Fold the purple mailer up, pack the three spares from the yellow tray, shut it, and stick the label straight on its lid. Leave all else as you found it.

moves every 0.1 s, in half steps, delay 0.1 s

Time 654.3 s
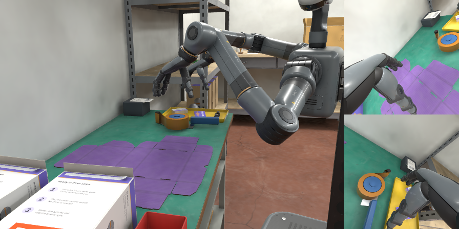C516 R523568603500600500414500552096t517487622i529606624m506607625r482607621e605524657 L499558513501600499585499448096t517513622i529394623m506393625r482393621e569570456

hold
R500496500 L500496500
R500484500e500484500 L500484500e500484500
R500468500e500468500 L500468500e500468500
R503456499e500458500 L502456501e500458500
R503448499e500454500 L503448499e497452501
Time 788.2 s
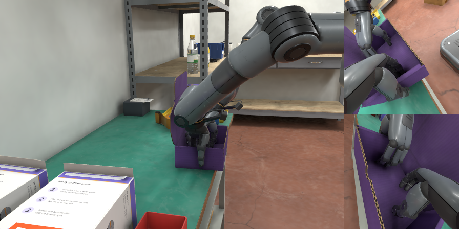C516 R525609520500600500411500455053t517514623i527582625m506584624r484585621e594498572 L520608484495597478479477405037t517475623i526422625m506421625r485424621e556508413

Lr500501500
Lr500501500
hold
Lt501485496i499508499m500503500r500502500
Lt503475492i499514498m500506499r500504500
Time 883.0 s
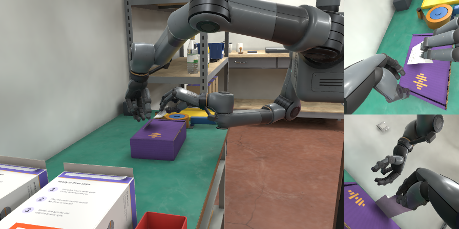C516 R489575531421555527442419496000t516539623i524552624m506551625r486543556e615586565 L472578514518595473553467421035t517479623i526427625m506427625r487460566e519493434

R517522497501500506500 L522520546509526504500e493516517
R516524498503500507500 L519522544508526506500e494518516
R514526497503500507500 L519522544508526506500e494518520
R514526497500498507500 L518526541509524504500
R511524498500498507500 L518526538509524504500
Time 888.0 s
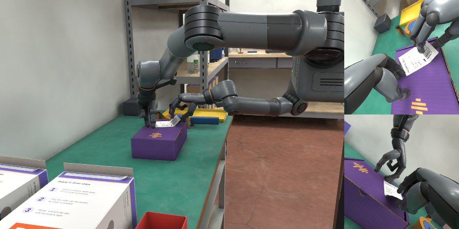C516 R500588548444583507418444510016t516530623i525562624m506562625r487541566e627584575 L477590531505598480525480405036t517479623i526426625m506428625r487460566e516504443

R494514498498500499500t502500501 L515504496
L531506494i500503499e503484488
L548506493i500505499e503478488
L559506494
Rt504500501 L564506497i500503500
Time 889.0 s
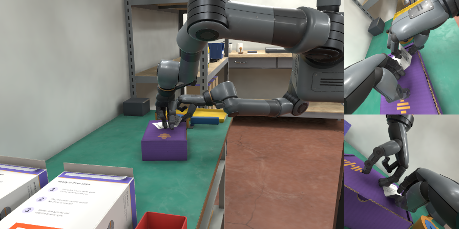C516 R500589548444583507418444510012t518534623i525562624m506562625r487541566e627584575 L495591527505598480525480405035t517479623i526428624m506427625r487460566e518498436

Rt501492501 L508506498
Rt501491501 L498506499
Rt500490501
hold
Rt500489502
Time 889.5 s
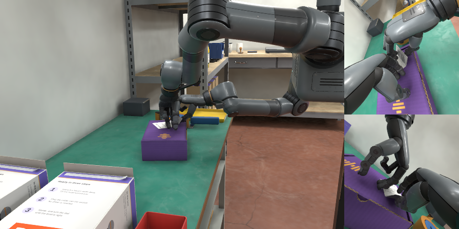C516 R500589548444583507418444510013t518533623i525562624m506562625r487541566e627584575 L497591527505598480525480405035t517479623i526428624m506428624r487460566e518498434

R498510499 L498504499
R500504500t500489502 L499494494
R502500501t499488502e500498507 L498482489498498499500i500499501
R503500499t499488502e500498507 L497476472500488500500
R503502499500498500500 L498478456500476500500
R502504501501486503500 L496484445500468500500i500501500e518480452
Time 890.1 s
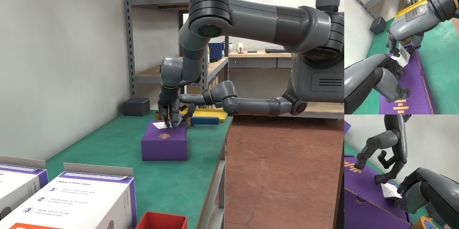C516 R500588548444583507418444510016t518529624i525562624m506562625r487541566e627584576 L497588522506598480531480407036t517479623i526427625m506427625r487460566e519496431

R500504500501472503500t498491501 L494490443499468497500
R501506503501466503500t498492501 L492500447499468497500
R499506504498466503500t498493501 L492510451500470500500
R499506504498466503500 L495516468500482500500
R501506503499464504500 L498518489
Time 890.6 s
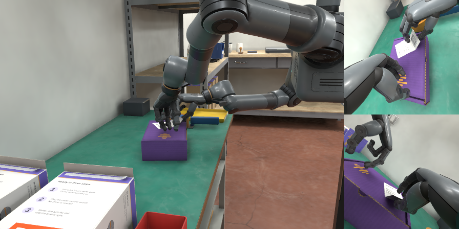C516 R499588547441581491420441489018t518527624i525562624m506562625r487541566e628577588 L495587508512598484556480420035t517479623i526428625m506427625r487460566e524494418

R499506504499464504500t498495501 L497520501
R500506507499466504500t498495501 L499520502
R500506507501480503500t497496501 L500512500
R499506504500492500500
Rt497496500
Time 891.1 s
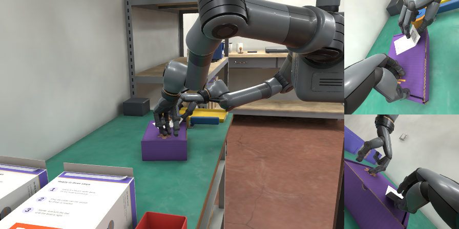C516 R500588547443578476428438470017t517528624i525562624m506562625r487541566e625565604 L495591508512598484556480420035t517479623i526428625m506427625r487460566e524496418

Rt498496500
Rt498497500 Li500499499
hold
Rt500505500i500496500m500494500 L500504500
R498504499t500506500
Rt501507499i500496500m500494499 L500506500
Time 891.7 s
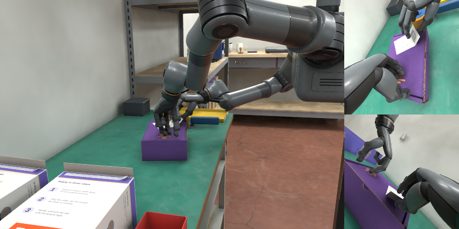C516 R500588547443578476428438469016t516529624i525561624m506561625r487541566e625564604 L495591508512598484556480420036t517479623i526427624m506427624r487460566e524496418

R497500498t501506499i500495500m500494499
R498500499t500505500m500495500 Li500500501
R498502499i500495500m500496500
Rt500504500i500496500
Rm500500499 L501504498498500499500
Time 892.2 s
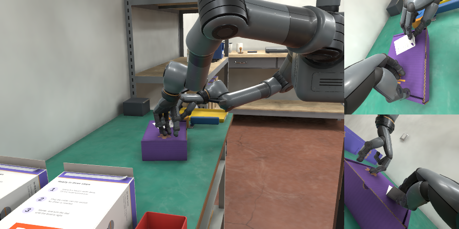C516 R499588547443578476428438469000t517538624i524554625m506553625r487541566e624565604 L495591508512598484556480420035t517479623i526428624m506428624r487460566e523496418

R497504501t501504499i500498499m500497499
Rt501508497i500497498m500495498r500500498 L500506500
Rt501511496i500495497m500493497r500500497 Li500499500
Rm500494497
Rm500494497r500500497
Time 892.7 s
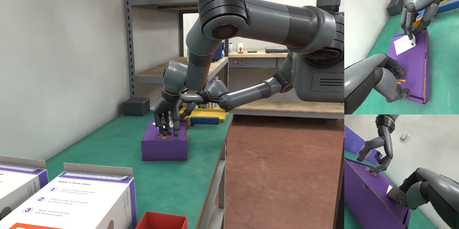C516 R499589547443579476428438469000t517539623i524553624m506552625r487541564e624565604 L495591508512598484556480420035t517479623i526428625m506428624r487460566e523496418

R497498501r500500497
R496492499i500496499
R494484498r500500497 Li500498501
R492478497
R494480498
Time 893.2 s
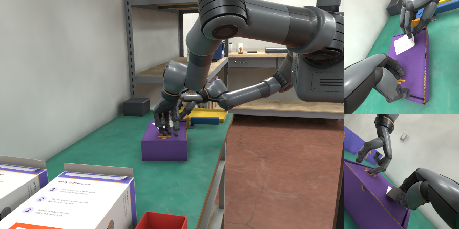C516 R499587547443579476428438469000t517539623i524553624m506552625r487541561e623564604 L495591508512598484556480420035t517479623i526428625m506428624r487460566e523496418

R497490498i500495498r500501498
R498498499 Li500497500
hold
Rr500501498
R497482498498500506500
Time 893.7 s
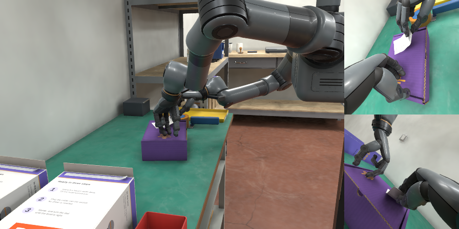C516 R498584546443578476428438469000t517540623i524553624m506551624r487542558e622563605 L495591508512598484556480420035t517479623i526428625m506427624r487460566e523496418

R491452496492502519500
R489436495490504522500 Li500496500
R492442494494508516500 Li500496501
R496454485498514511500 L501498498
R497466472498524511500 L501488498
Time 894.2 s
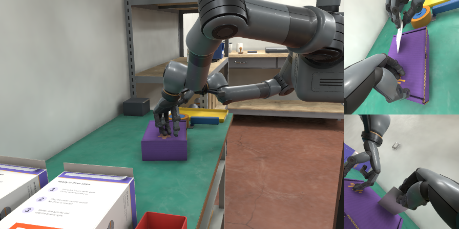C516 R496573545433570474435428475000t517540623i524553624m506551624r486542556e624568600 L495591508512598484556480420035t517479623i526428624m506427624r487460566e523496418

R502476458497530512500e514578385 L486472496497496498500
R507488450498530513500e523576354 L462458489490490493500i500501499
R509498446497530515500e530564332 L443450484488486489500i500502499
R509502446497532515500e535542321 L441450485486484488500i500502499
R507502457498524511500e526518359 L453462488489488491500
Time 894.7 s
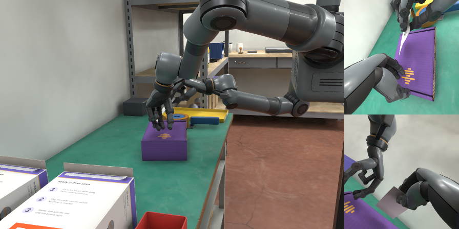C516 R496567535420560494440420495000t517540623i524553624m506551624r486542556e630588559 L487582505519596478561471426036t517479623i526426625m506427625r487460566e524490421

R503500478e512502431 L477480494i500501500
R501500496501502503500e502500482
L501500503497500501500
hold
hold
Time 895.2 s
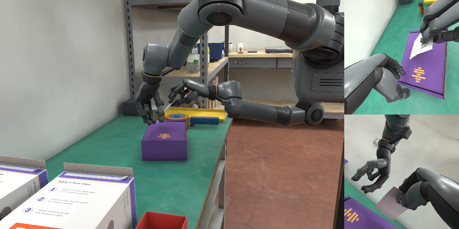C516 R497567531418557500443418500000t517540623i524553624m506551624r486542556e632588550 L483578504523594474563466430036t517479623i526427624m506427625r487460566e523489423

hold
hold
R501500498
hold
hold
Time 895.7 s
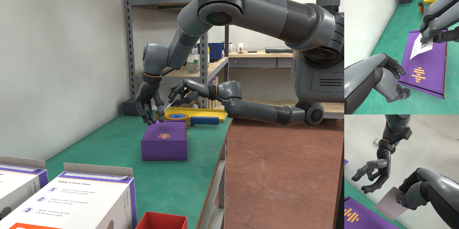C516 R497567530418557500443418500000t517540623i524553624m506551624r486542556e632588550 L482578504523594474563466430036t517479623i526427624m506427625r487460566e523489423

hold
R484508502504498498500e482500519
R469518506508498498500m500496498e468500537
R469524506e472500532
R481530504e483498522
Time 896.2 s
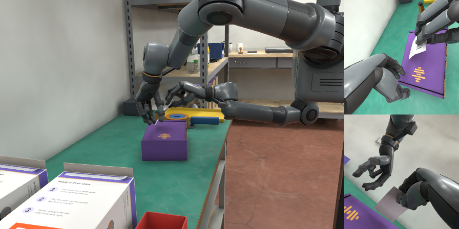C516 R493570531418557501443418496000t517540623i524553624m506551624r486542556e628588553 L483578504523594474563466430036t517479623i526427624m506427625r487460566e523489423

R504530501500500493500e498496535
R526532498500500486500e512494544 L502500501502502501500
R530534498499500480500 L503504509503512502500
R522534500498500477500 L504510519507522504500
R512532501499500476500 L503514524508528506500e494508508
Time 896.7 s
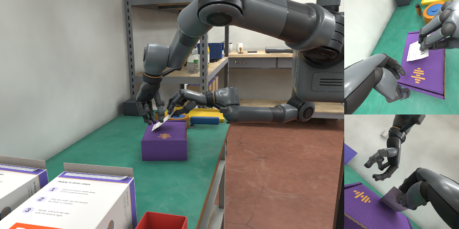C516 R496579531425566501434425497000t517540623i524553624m506551624r486542556e628587563 L483578505520595475559468426036t517479623i526427624m506427625r487460566e523490423

R506532499498500477500 L502514526508530506500
R501528498499500483500 L502514526508530506500
R497522501501500488500 L505514525509528504500
R497518501501500491500 L503514524509528504500
R497516501499500494500 L502514523507526504500
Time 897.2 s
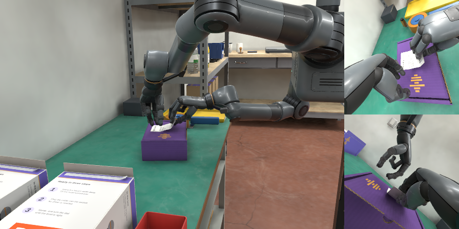C516 R497587531437577500423437497000t517540623i524553624m506551624r486542556e625586568 L483582512510597479537476410036t517479623i526427624m506427625r487460566e522493425

R497508501499500497500 L502508516505516503500
L501502506502506501500
hold
hold
R500500500 L508502524500502500500
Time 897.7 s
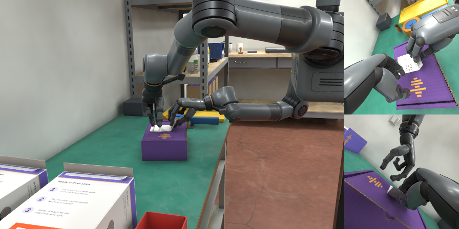C516 R497588531438579500421438497000t517540623i524553624m506551624r486542556e625586569 L483584515506598480528479406036t517479623i526427624m506427625r487460566e521496426

L514508550500504500500e490502541
R500502500 L514518558500504500500
R500502500 L510526550500504500500
R500502500 L507524529
L502520508
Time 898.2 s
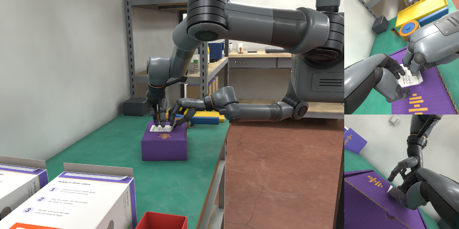C516 R497589531438579500421438497000t517540623i524553624m506551624r486542556e625586569 L486588526506598480525479405036t517479623i526427624m506427625r487460566e518498435

L500516500
L500514500
L501510498
hold
Li500498501
hold
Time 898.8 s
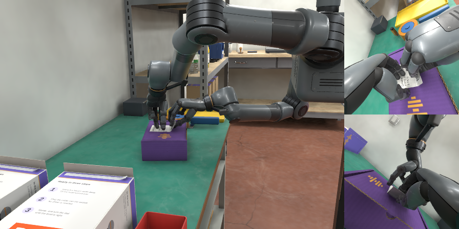C516 R497589531438579500421438497000t517540623i524553624m506551624r486542556e625586569 L486591527505598481525480405034t517479623i526429624m506429624r487460566e517500437

Rt500507498i500496499m500498499 Lm500498501
R500498500t500502500i500499500m500499500 Li500497501
R500496500t500499500i500501500m500501500 Lm500498501
Rt500499500m500501500
Rt500498500i500502500m500502500
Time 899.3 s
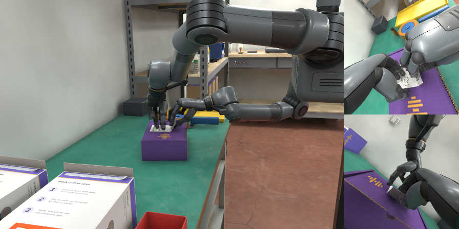C516 R497589531438579500421438497000t517538624i524554624m506552625r486542556e625586569 L486591527505598481525480405034t517479623i526429625m506428624r487460566e518500436

Rt500498500i500503500m500503500 Li500496501m500497501
Rt500495499i501507500m500508500r500499502
Rt500493499i501507500m500508500r500499505
Rt500493499r500499505 Li500495500
Rm500503500r500499505
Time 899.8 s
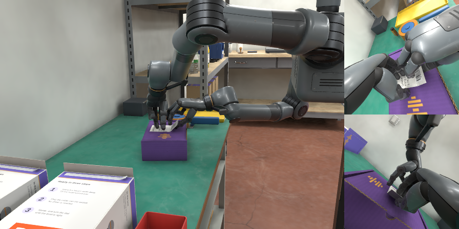C516 R497589531438579500421438497012t517531623i525561624m506560624r487541559e625586569 L486591527505598481525480405035t517479623i526429625m506428625r487460566e518500436

Rt500496500r500499505
Rr500499505 L499510497m500497501
R507500500
R513500499t499498501
R517500499 Li500495501m500496501
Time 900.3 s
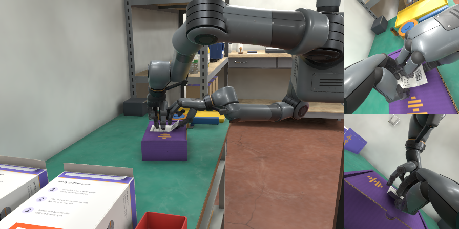C516 R497589531438578500422438497015t517530623i525562624m506562624r487540566e625586569 L486591527505598481525480405035t517479623i526428624m506428624r487460566e518500436

R517498499
R513498499 Li500494501
hold
L499510497
Rt500496501 Lm500496502
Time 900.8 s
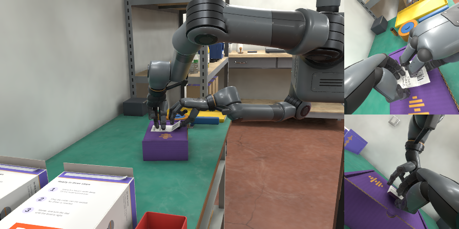C516 R500588531438578500422438497016t517529624i525562624m506562624r487540566e627586568 L486591527505598481525480405035t517479623i526428624m506427624r487460566e518500436

Rt500499500 Li500494501
R499498502t500501500
R502496501t500502500
R507498500t500503500 Li500495501
R512502501
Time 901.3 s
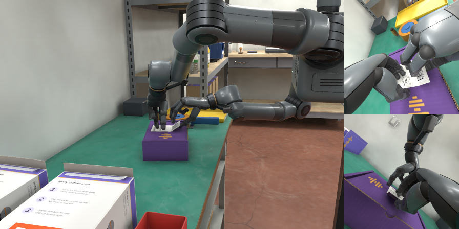C516 R501587531438579500421438497016t517529624i525562624m506562624r487540566e628586569 L486591527505598481525480405036t517479623i526427625m506427625r487460566e518500436

R507502500
hold
hold
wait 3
R496502502
hold
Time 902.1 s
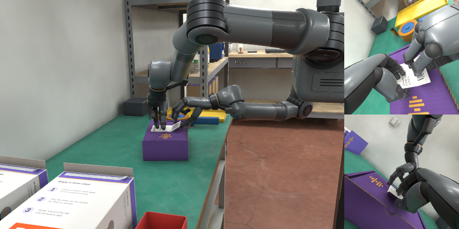C516 R502587530438579500421438497014t517531624i525562624m506562624r487540566e629586569 L486591527505598481525480405036t517479623i526427625m506427625r487460566e518500436

Li500496501
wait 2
R504502501
R512502501
R519500501
R522498500
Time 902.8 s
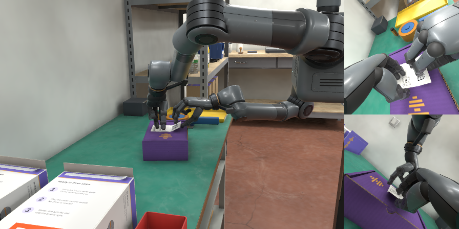C516 R503588531438579500421438497014t517531624i525562624m506562624r487540566e630586569 L486591527505598481525481405035t517479623i526428625m506427625r487460566e518500436

R514498500
Lm500496501
hold
hold
R496492524499498497500
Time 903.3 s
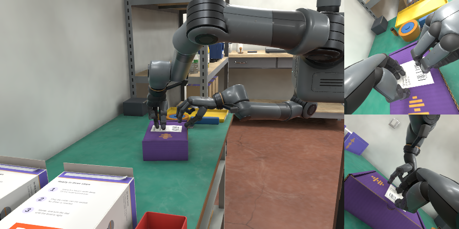C516 R507587530438579500421438497014t517531624i525562624m506562624r487540566e634586569 L486591527505598481525481405035t517479623i526428625m506427625r487460566e518500436

R494484544499498494500e490482551 L499510497
R488486554497498493500 L498502499
R481496557497498493500 L498494499
R478502555500496493500 L494492501498490499500m500498500
R481502550499498494500 L491494503498480499500i500501499m500501499
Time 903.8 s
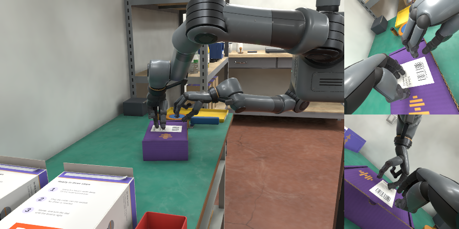C516 R504585542442582498419442496014t517531624i525562624m506562624r487540566e631582580 L486590527506598480526480406039t517479623i526424626m506424626r487460566e518500436

R489510531499500497500 L489498502500478500500i500503499m500503499
R498522511 L491500503500478500500i500503499
R500524500 L492508502500486500500i500502500m500502500
R501522498 L496516499
R500516500 Le499500504
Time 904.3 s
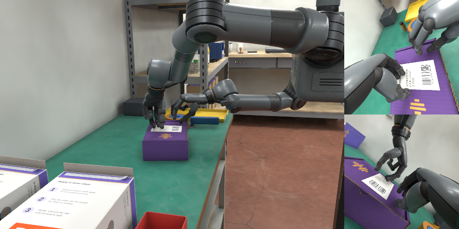C516 R502589548443582497418443496013t516533623i525562624m506562624r487540566e631580583 L484590528509598482541480411035t517479623i526428625m506428624r487460566e517500438

L501508498
R497510501 L506508499
Rt500496501 L514506497
Rt500495501 L528506497
Rt500494501 L538506497m500499500
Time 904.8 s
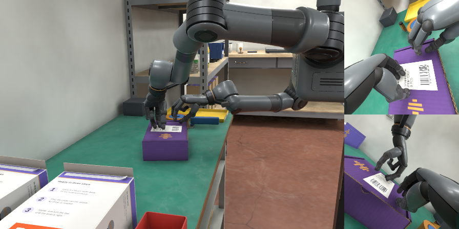C516 R502590548444582497418443496010t517535623i525562624m506562624r487540566e631580583 L486591527508598482541480411035t517479623i526428625m506428625r487460566e518499438

Rt501493502 L543506497
Rt501492502 L543506497
L543506497
Rt500491502 L545506497i500499500e503494492
L545506497
